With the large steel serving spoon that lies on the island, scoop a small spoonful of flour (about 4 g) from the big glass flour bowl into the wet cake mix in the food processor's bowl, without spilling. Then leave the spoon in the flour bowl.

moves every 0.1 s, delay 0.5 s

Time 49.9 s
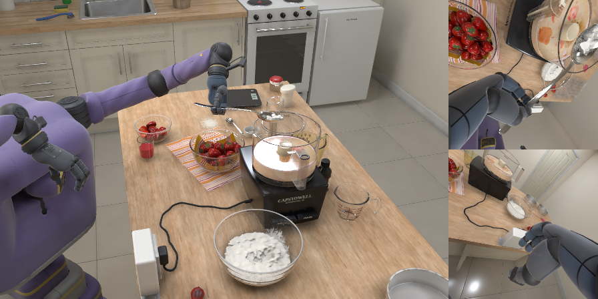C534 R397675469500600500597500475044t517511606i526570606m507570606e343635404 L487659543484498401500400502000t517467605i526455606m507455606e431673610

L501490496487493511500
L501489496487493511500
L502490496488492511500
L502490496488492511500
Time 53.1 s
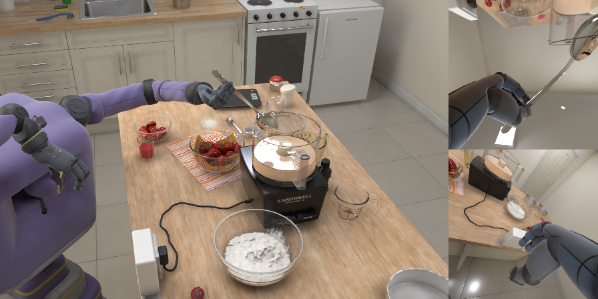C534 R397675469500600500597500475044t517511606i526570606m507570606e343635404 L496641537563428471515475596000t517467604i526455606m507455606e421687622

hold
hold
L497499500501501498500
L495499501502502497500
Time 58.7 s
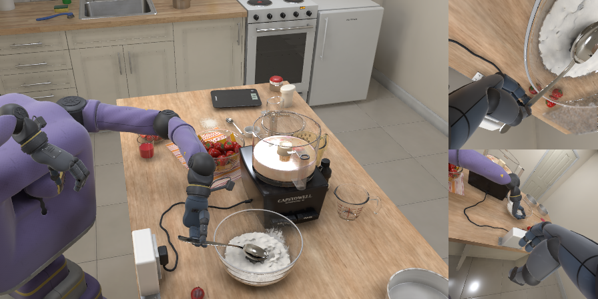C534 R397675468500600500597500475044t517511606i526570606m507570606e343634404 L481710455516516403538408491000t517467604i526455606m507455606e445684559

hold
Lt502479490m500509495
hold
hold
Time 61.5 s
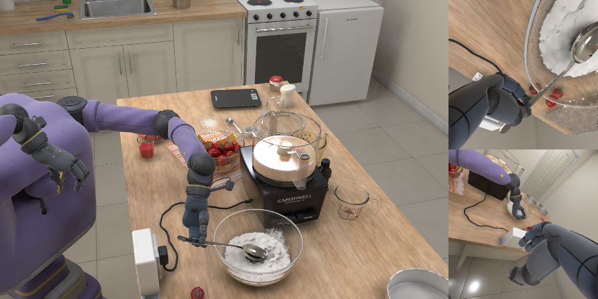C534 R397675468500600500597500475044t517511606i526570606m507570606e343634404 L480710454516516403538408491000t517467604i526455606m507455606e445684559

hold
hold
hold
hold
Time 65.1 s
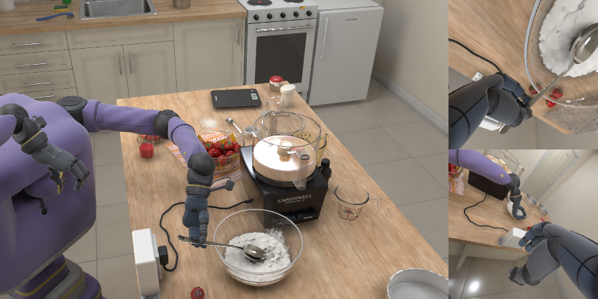C534 R397675468500600500597500475044t517511606i526570606m507570606e343634404 L480710454516516403538408491003t517470605i526452606m507452606e445684559

hold
hold
Lt500500501
hold
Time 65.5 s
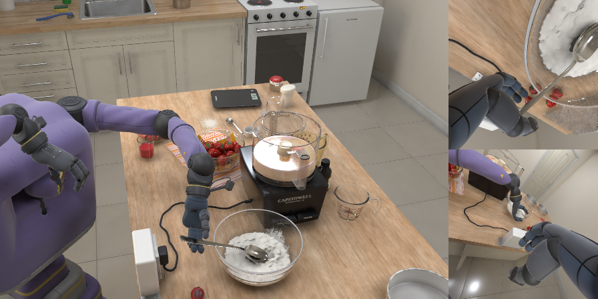C534 R397675468500600500597500475044t517511606i526570606m507570606e343635404 L480710454516516403538408491046t517491605i526430607m507430607e445684559

L499499501
L499499502
L498499505
L497498508
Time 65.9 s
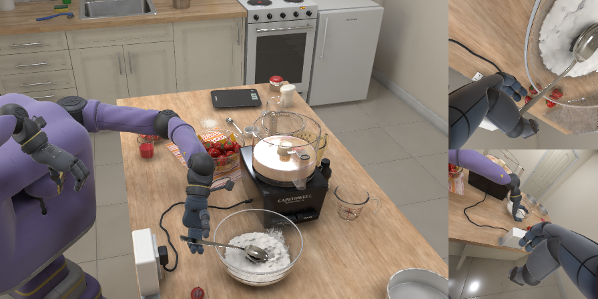C534 R397675468500600500597500475044t517511606i526570606m507570606e343635404 L480710454516516403538408491050t517492605i526427607m507427607e445684559

L497498511
L497497515
L495494519500500501500
L491489522
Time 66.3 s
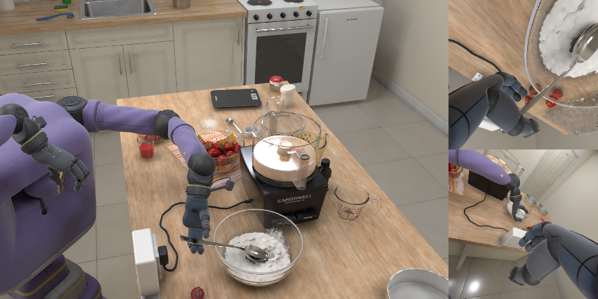C534 R397675468500600500597500475044t517511606i526570606m507570606e343635404 L480710455516516403538408491050t517492606i526427607m507427607e445684559

L487481521
L483473518
L479465513
L475459509
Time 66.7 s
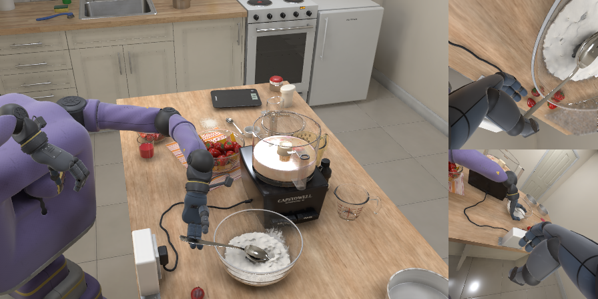C534 R397675468500600500597500475044t517511606i526570606m507570606e343635404 L480710459516516403538408491050t517492606i526427607m507427607e446684564

L473458505
L472460502e498478502
L476468501
L482477501
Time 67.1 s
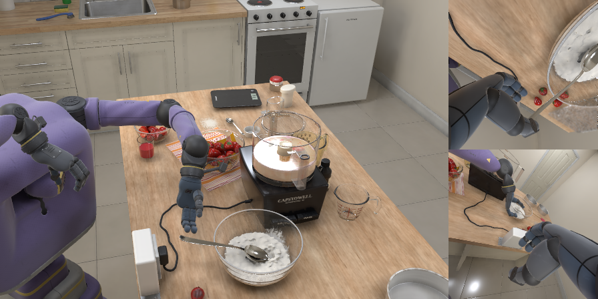C534 R397675469500600500597500475044t517511606i526570606m507570606e343635404 L474702468516516403539408491050t517492606i526427607m507427607e445681574

L489487500
hold
hold
hold
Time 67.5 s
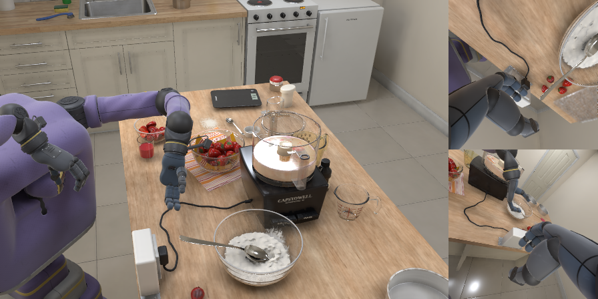C534 R397675469500600500597500475044t517511606i526570606m507570606e343634404 L463685470516516403538408491050t517492606i526427607m507427607e444672578

hold
hold
L500499500
hold
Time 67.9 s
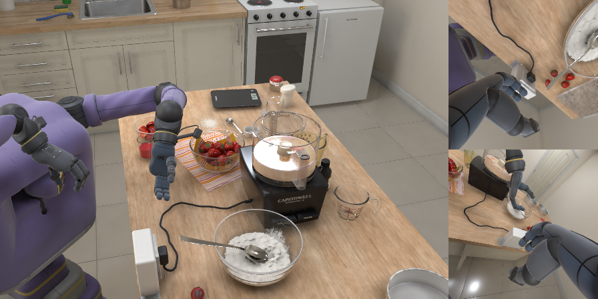C534 R397675468500600500597500475044t517511606i526570606m507570606e343634404 L459678470516516403539408491050t517492606i526427607m507427607e444669578

hold
hold
hold
hold
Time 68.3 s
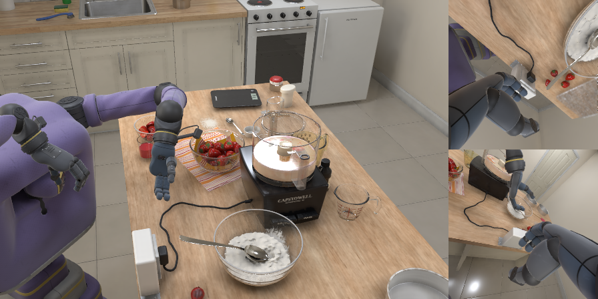C534 R397675469500600500597500475044t517511606i526570606m507570606e343634404 L459678470516516403539408491050t517492606i526427607m507427607e444669578

hold
hold
hold
hold
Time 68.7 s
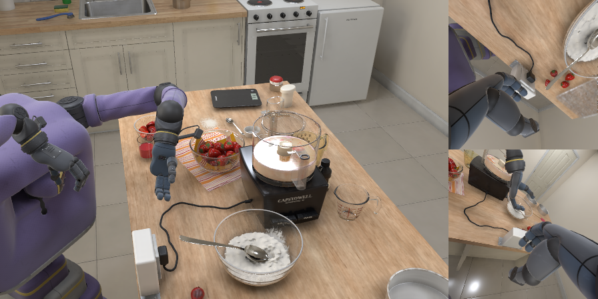C534 R397675468500600500597500475044t517511606i526570606m507570606e343634404 L459679470516516403539408491050t517492606i526427607m507427607e444669577

hold
hold
hold
hold
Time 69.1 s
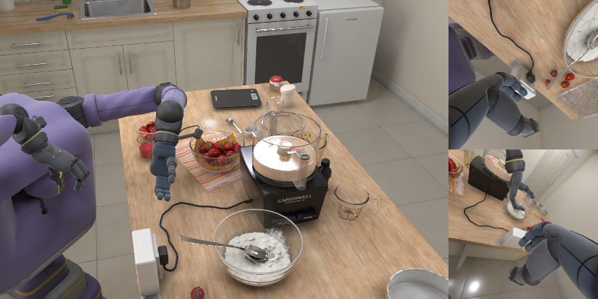C534 R397675468500600500597500475044t517511606i526570606m507570606e343634404 L459679470516516403539408491050t517492606i526427607m507427607e444669577

hold
hold
hold
hold
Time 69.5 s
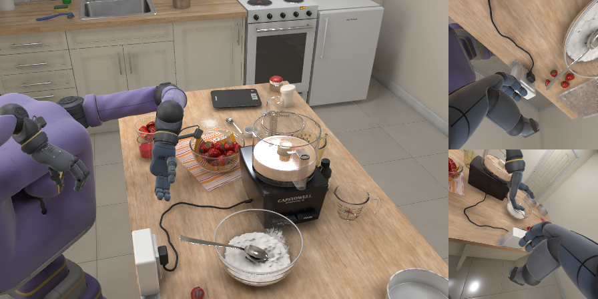C534 R397675468500600500597500475044t517511606i526570606m507570606e343634404 L459679470516516403539408491050t517492606i526427607m507427607e444669577

hold
hold
hold
hold
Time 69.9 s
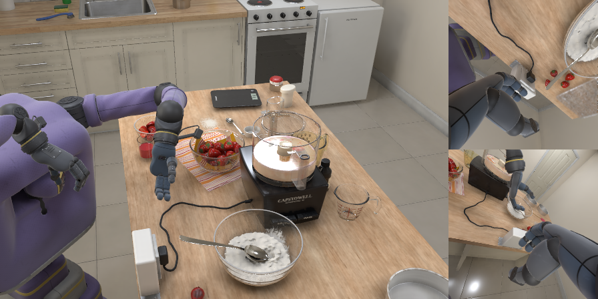C534 R397675468500600500597500475044t517511606i526570606m507570606e343634404 L459679470516516403539408491050t517492606i526427607m507427607e444669577

done
